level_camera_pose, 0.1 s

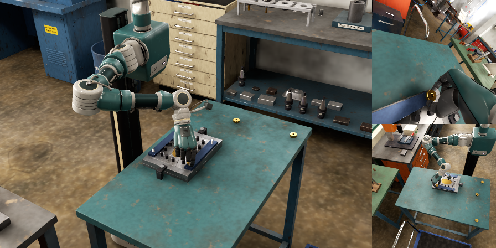R -9 934 1229, 0 100 1, 18 1 -98, 10, tips 15 29 124, 16 64 125, 6 44 69, -10 40 61, -21 39 55. Base. Camera 993, -1 53 85, 100 3 0
R498733557500600501518501402010t500500500i500500500m500500500r500500500l500500500 B500500500

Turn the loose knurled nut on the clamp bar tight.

R498733557499600501465500406000t502515496i502483494m500500497r500500497l500500498
